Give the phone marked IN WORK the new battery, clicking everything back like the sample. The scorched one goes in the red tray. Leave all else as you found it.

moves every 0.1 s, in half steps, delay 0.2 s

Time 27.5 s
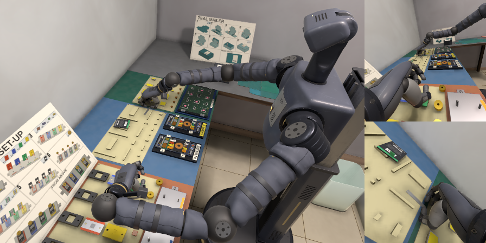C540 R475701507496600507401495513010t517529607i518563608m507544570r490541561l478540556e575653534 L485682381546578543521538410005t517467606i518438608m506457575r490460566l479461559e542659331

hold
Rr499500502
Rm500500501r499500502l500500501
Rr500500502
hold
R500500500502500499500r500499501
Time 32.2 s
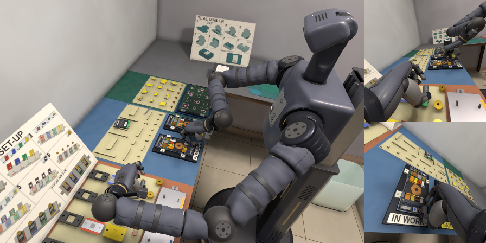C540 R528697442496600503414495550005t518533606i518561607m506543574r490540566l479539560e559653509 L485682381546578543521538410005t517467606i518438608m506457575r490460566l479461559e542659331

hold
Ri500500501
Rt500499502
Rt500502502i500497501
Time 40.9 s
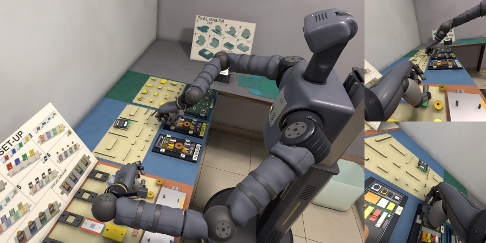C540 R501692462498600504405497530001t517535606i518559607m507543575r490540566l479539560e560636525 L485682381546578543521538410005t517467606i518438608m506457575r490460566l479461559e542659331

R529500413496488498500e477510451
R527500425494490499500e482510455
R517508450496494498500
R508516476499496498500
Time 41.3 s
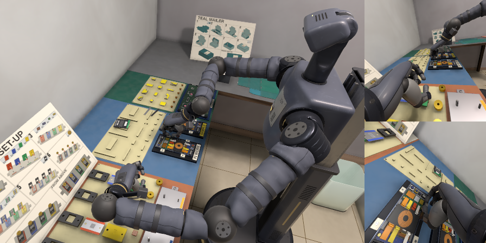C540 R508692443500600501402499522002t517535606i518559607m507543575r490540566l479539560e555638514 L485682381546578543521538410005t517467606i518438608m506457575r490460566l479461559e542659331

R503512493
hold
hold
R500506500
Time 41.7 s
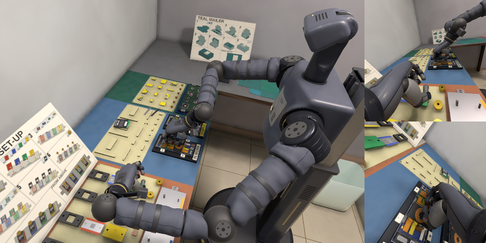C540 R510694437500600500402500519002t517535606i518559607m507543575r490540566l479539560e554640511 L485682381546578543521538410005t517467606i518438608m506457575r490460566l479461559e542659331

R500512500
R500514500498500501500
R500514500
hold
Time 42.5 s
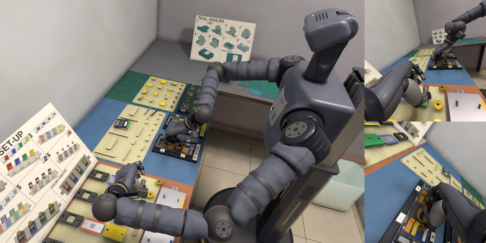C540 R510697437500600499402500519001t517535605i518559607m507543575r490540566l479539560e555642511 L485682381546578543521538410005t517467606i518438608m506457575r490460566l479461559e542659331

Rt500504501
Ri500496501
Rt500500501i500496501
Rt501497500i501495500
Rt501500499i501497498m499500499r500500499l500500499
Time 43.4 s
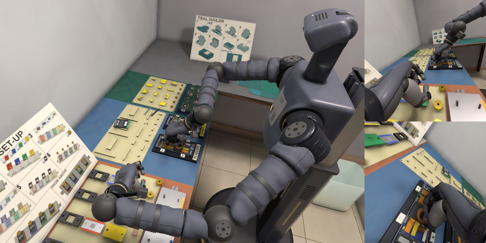C540 R510697437500600499402500519000t517537605i519553607m506543573r490540565l479539559e555642511 L485682381546578543521538410005t517467606i518438608m506457575r490460566l479461559e542659331

R500500500t501504499m500500498r500500499l500501498
R500498500i501496498r500501498
R500496500t501505498i501495498m500500498
R500494500
R500494500t501507497i501494497r500500499l500500499
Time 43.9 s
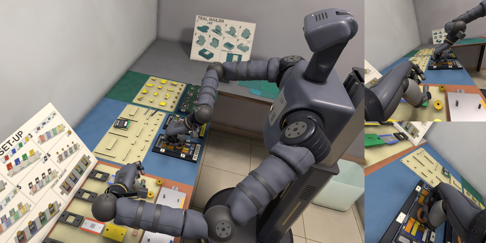C540 R510697437500600499402500519000t517537606i519553607m507544570r490541562l478540556e555642511 L485682381546578543521538410005t517467606i518438608m506457575r490460566l479461559e542659331

R500492500t501508496i501493495m500500499
R500492500t501509496i502492495m500500498r500500498l500500499
R500492500t501510495i502491495l501500499
R500490500t501511494i501490494
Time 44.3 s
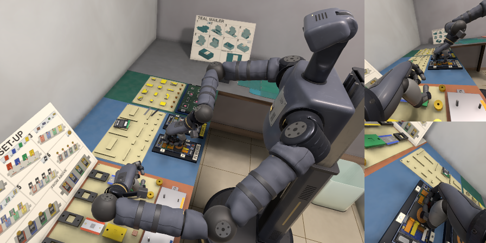C540 R510696437500600499402500519000t518538606i519552608m507544568r490541561l478540555e555641511 L484682381546578543521538410005t517467606i518438608m506457575r490460566l479461559e542659331

Rt501513492r499501499l500500499
R501492502t502514492i502489493m500501499
R501494502
R498496504t501513493i502490493m500501499r500500499l500501499
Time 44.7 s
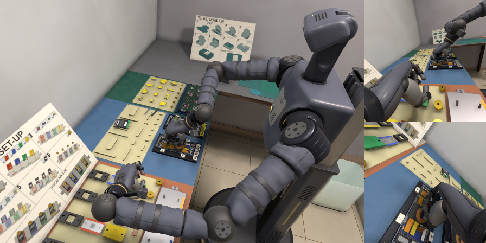C540 R510695437500600499402500519000t518539606i519550607m507544567r490542559l478540554e554641511 L485682381546578543521538410005t517467606i518438608m506457575r490460566l479461559e542659331

Rm500500499
Rt502514492i503489492m500500499r500501498l501501499
R502500499t502514491m500500498l501500499
Rt502515491i503488491
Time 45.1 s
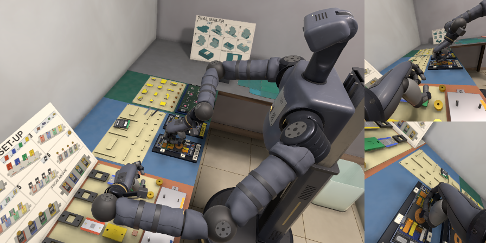C540 R509694437500600499402500519000t518540606i520550607m507544565r490542558l478541553e554640512 L485682381546578543521538410005t517467606i518438608m506457575r490460566l479461559e542659331

Ri503487491r500500499l500500499
Rt502516490i503487490m500500499
Rt501511493i502491494m500501497r500501498l500501498
Rt501506496i501496497r500501498
Rt500501498i500500499m500501497r500501498l500501498
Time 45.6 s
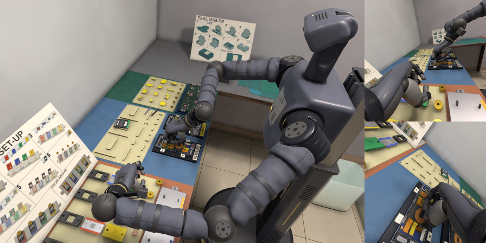C540 R509694437500600499402500519000t518540606i519550607m507545563r490542557l478541552e554640512 L485682381546578543521538410005t517467606i518438608m506457575r490460566l479461559e542659331

R497496502i500501499m500500501r500500501l500500501
R493490504501502502500t500501499m500499504r500499503l501499502
R482490512501504504500t500501499m500498506r500499504l501498503
R468494521503508508500r500499503l501499503
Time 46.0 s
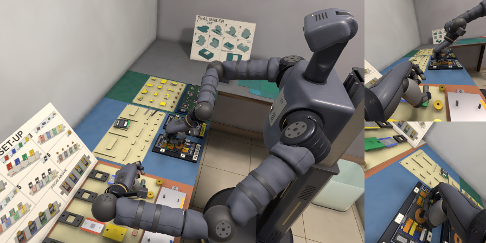C540 R509693438500600499402500519000t517540605i519552607m507546561r490543556l478542551e554640512 L485682381546578543521538410005t517467606i518438608m506457575r490460566l479461559e542659331

R468502521503508508500m500500503r500499502
R482512512l500500501
R492514506501502502500
Ri500498500r500500501l500499501
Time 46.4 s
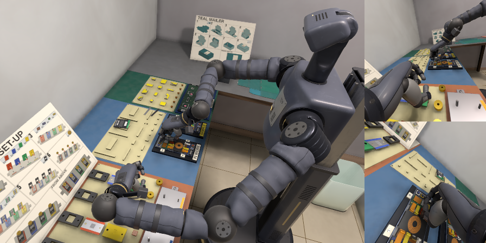C540 R503693441495600501403495524000t517540605i519552607m507544567r490541560l479541554e555640512 L485682381546578543521538410005t517467606i518438608m506457575r490460566l479461559e542659331

hold
Rt501502500
hold
R500502500
R500506500t500502499m500500501
hold
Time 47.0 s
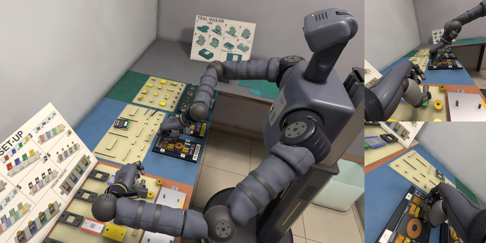C540 R502694442495600501403495524000t518540606i519551607m507544567r490541561l478540555e555640512 L485682381546578543521538410005t517467606i518438608m506457575r490460566l479461559e542659331

hold
hold
R502508499
R503516501
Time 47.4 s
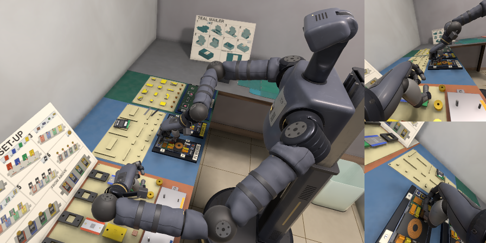C540 R502695442495600501403495524000t517540606i519551607m507544568r490541561l478540555e555641512 L485682381546578543521538410005t517467606i518438608m506457575r490460566l479461559e542659331

R503520501
R503524501t501504498i501496498
R503532501t502507497i502493496m500500498r500500498l501501499e502508499
R502538503m500500497r500501497l501501498
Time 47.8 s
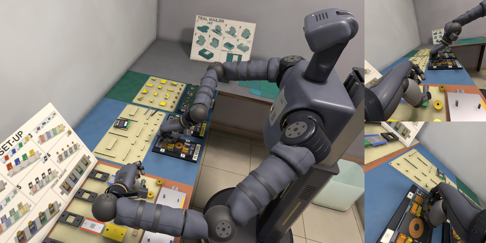C540 R503696441494600501403494524000t517541604i519552607m507544568r490541561l478540555e555642512 L485681381546578543521538410005t517467606i518438608m506457575r490460566l479461559e542659331

Rt502506498
R502536503t502505498i497495498m500500497r500501498l500501498
R501528504m500501498r499501498l500501498
R502520506m500501498
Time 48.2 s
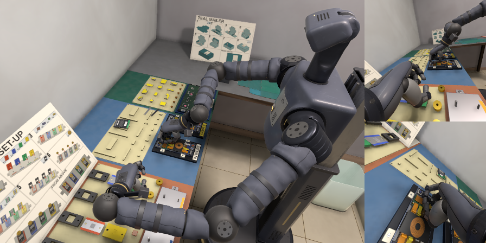C540 R503697441494600500403495524000t516542604i523550606m507544565r490542558l479541553e555642512 L485681381546578543521538410005t517467606i518438608m506457575r490460566l479461559e542659331

R500504507i500495498
R499490506r500500499
R498482504
R498478501t501500500i498500500m500500498r500501498l500501498
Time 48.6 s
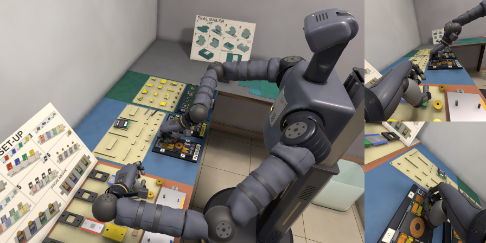C540 R503696441496600501403496524000t517541605i522551607m507545563r490543556l478542551e555641512 L485682381546578543521538410005t517467606i518438608m506457575r490460566l479461559e542659331

R500486500t500499500i497501500m500500501r500500501l500500501
Ri498501500m500499503r500499502l501499502
Rm499499504r500499504l501498503
Rm499499503r500499503l501499502
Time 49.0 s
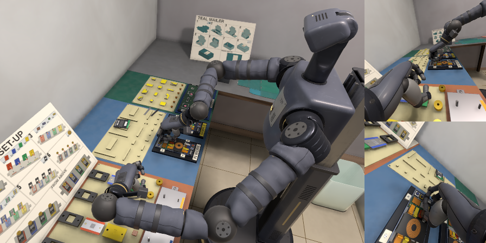C540 R503693442495600501403495525000t517540605i520552607m507545563r490543556l478542551e554640512 L485681381546578543521538410005t517467606i518438608m506457575r490460566l479461559e542659331

Rt501501499i500498499m500499503
R500498500t500495502i499504501m500500503r500500502l500500502
R500494500t498485503i498516502m500500505r500500503
R500492500t498478502i497524501m500500506r500501504l501498503
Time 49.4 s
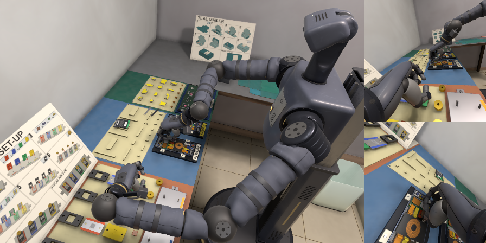C540 R502693442495600501403495524000t517539605i520552607m506544568r490542560l479541554e554640512 L485682381546578543521538410005t517467606i518438608m506457575r490460566l479461559e542659331

R503490501t499481500i497521499m500500505r500500502l501498503
R507488503r500500502l501499503
R512490504t501496499l500500502
R518496505t500499500i499500500r500499502
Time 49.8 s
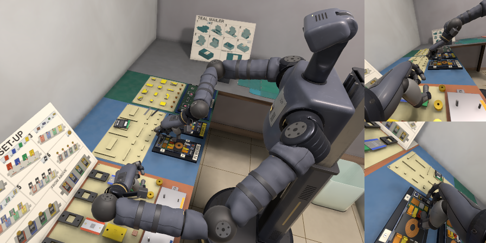C540 R503691442495600501403495524029t515517607i517577607m506544574r490542563l479539558e554639513 L485682381546578543521538410005t517467606i518438608m506457575r490460566l479461559e542659331

R522500504499502498500l500500501e503496508
R525504505
R528504506t500501500i500499500r500499501
R530506509
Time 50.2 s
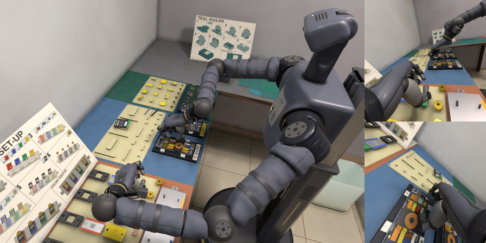C540 R508691443495600501403495525030t516516607i516577607m506544574r490541565l479539559e555639515 L485682381546578543521538410005t517467606i518438608m506457575r490460566l479461559e542659331

R530504509501502497500
R529504507
R528506506
R522508504500502500500
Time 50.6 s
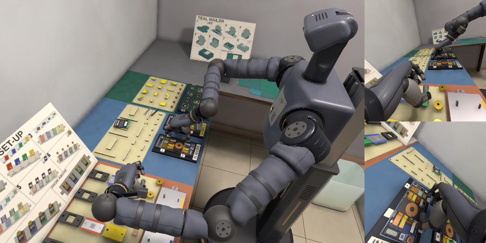C540 R514691445496600501404496526029t516517607i516577607m506544574r490540566l479539559e557640517 L485682381546578543521538410005t517467606i518438608m506457575r490460566l479461559e542659331

R517510503
R509512503
R503512501
R500510500
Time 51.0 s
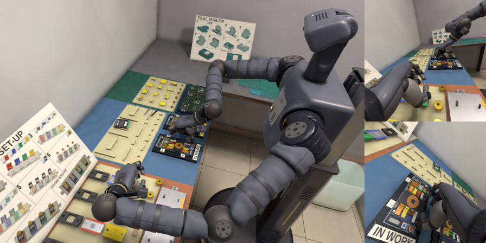C540 R518694445496600501404496527029t516517607i516577607m506544574r490540566l479539559e558642518 L485682381546578543521538410005t517467606i518438608m506457575r490460566l479461559e542659331

R500510500
R500508500
R500506500
R500506500
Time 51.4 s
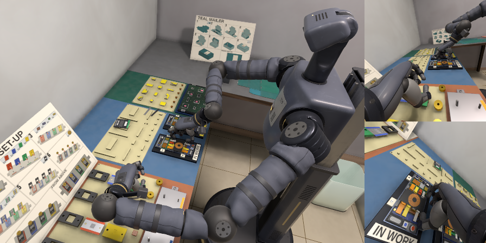C540 R518696445496600501404496527029t516517607i516577607m506544574r490540566l479539559e558643518 L485682381546578543521538410005t517467606i518438608m506457575r490460566l479461559e542659331

R500506500
Re497494499
hold
Rt501500500
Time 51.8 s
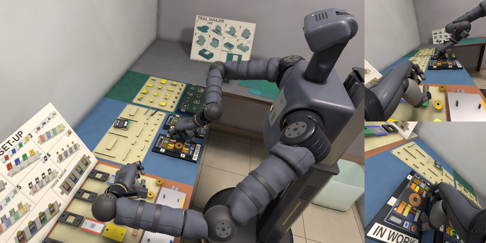C540 R518697445496600501404496527028t516517607i516577607m506544574r490540566l479539559e558643518 L485682381546578543521538410005t517467606i518438608m506457575r490460566l479461559e542659331

hold
Rt501505500i500496500
Ri501495500
Ri501495500
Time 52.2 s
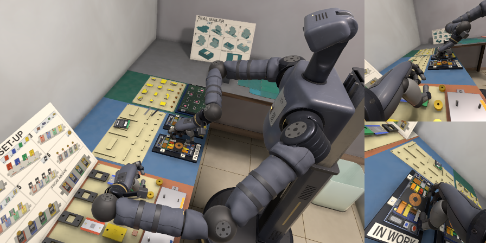C540 R518697445496600501404496527027t516518607i516576607m506544574r490540566l479539559e558643518 L485682381546578543521538410005t517467606i518438608m506457575r490460566l479461559e542659331

Rt500503500i500496500
R500500500t500499500i500499500
Rt500500499i500498499m500500498r500500498l500501499
Rt500501499m500500497r500500497l500501498
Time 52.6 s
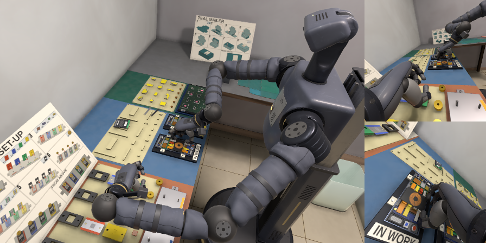C540 R518697445496600501404496527021t516521607i517571608m506544574r490540566l479539559e558643518 L485682381546578543521538410005t517467606i518438608m506457575r490460566l479461559e542659331

Rt500502499i500498499m500500497r500500497l501500497
Ri500498500m500500497r500500497l500500498
R500498500497500499500m500500497r500501498l500501498
R500498500494500502500i500497500r500501498
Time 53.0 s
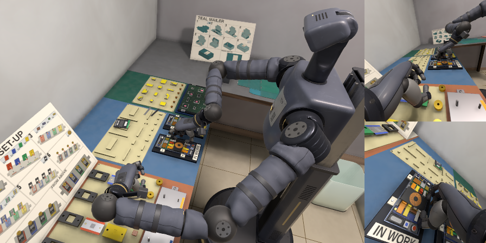C540 R518697445496600501404496527021t517521606i517571607m506544571r490540563l479539557e558643518 L485682381546578543521538410005t517467606i518438608m506457575r490460566l479461559e542659331

R501498502492500503500
R501498502491500501500
R501496502493500500500
R501494502494500502500
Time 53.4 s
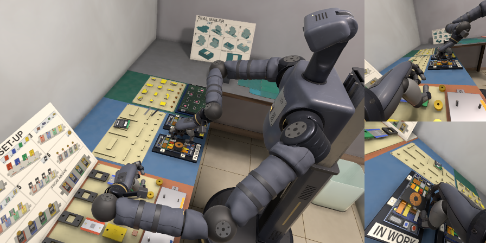C540 R518696445495600496404497527021t516522606i517571608m506544569r490541561l478540555e560644520 L485682381546578543521538410005t517467606i518438608m506457575r490460566l479461559e542659331

R500488500
R500484500
hold
R500496500
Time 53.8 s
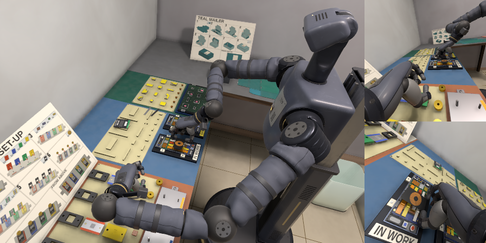C540 R518694445494600493404497527021t517522606i517571608m506544569r490541561l478540555e561643522 L485682381546578543521538410005t517467606i518438608m506457575r490460566l479461559e542659331

hold
hold
R494494494
R484490484502500499500
R465492466506500498500
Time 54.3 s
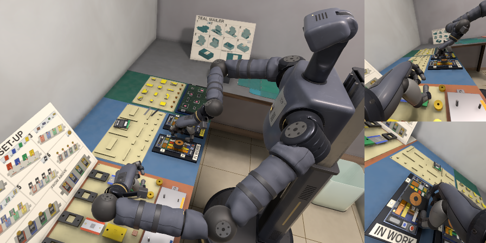C540 R518693445495600493404497527021t517522606i517571608m506544569r490541561l478540555e560643521 L485682381546578543521538410005t517467606i518438608m506457575r490460566l479461559e542659331

R448498448509500499500e463488433
R438500436509498499500e460484419
R433498432511498498500
R433500432511500498500
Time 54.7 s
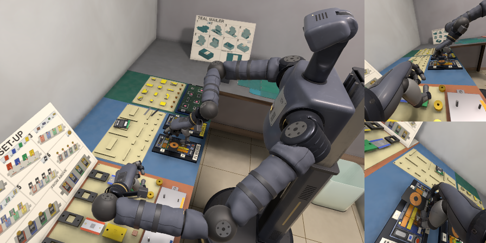C540 R509692437496600498404496527021t517522606i517571608m506544569r490541561l478540555e553640508 L485682381546578543521538410005t517467606i518438608m506457575r490460566l479461559e542659331

R435504435509500499500
R456522455
R478540478503498501500
R494538494e509530484
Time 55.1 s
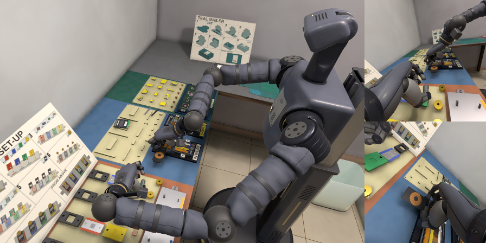C540 R495693422498600505403497526021t517522606i517571608m506544569r490541561l478540555e548640489 L485682381546578543521538410005t517467606i518438608m506457575r490460566l479461559e542659331

R500524500e511530495
R501512502
hold
hold
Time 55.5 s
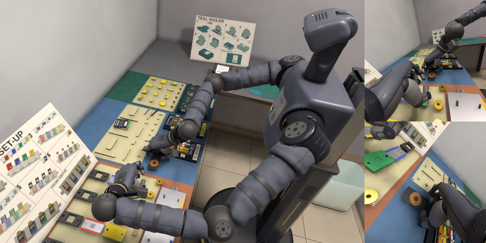C540 R493700421498600506403497525021t517522606i517571608m506544569r490541561l478540555e550645486 L485682381546578543521538410005t517467606i518438608m506457575r490460566l479461559e542658331

hold
Rt500501500
Ri500499500
Rt500499500i500501500
Rt500497500i500502500
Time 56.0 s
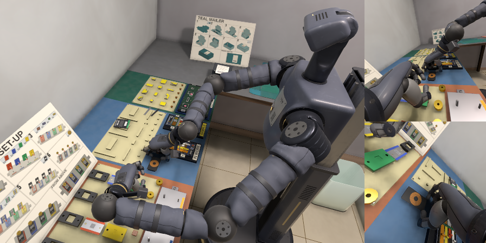C540 R493700421498600506403496525021t517522607i517571608m506544569r490541561l478540555e550645487 L485682381546578543521538410005t517467606i518438608m506457575r490460566l479461559e542658331

Rt499496500i499504500
Rt499495501i500505500
Rt498494502i499506500m500500503r500500502l500500502
Rt500498500i500504499m500500504r500499503l500499503
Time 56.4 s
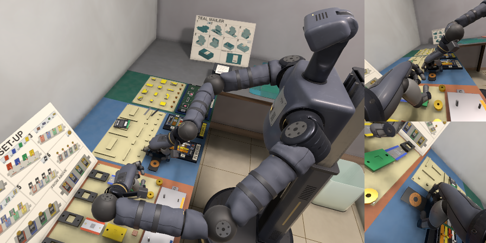C540 R493700421498600506403496525026t516518607i516574608m506544569r490541561l478540555e550645487 L485682381546578543521538410005t517467606i518438608m506457575r490460566l479461559e542658331

Rm500500504
Rm500500503r500500502l501499502
Rr500500502
hold
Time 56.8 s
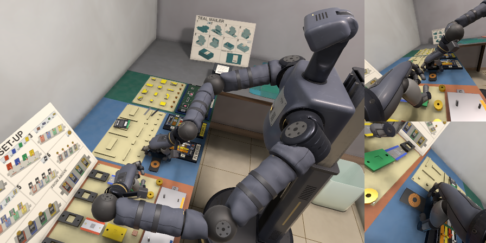C540 R493700421498600506403496525031t516516607i516578607m506544574r490540565l479539559e550645487 L485682381546578543521538410005t517467606i518438608m506457575r490460566l479461559e542658331

Rl500500501
hold
Rr500500501
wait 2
R500490500t499497503i499503504 Lt500496500i500504500
R500480500 L501500502
R504466502 L503502515i500505500
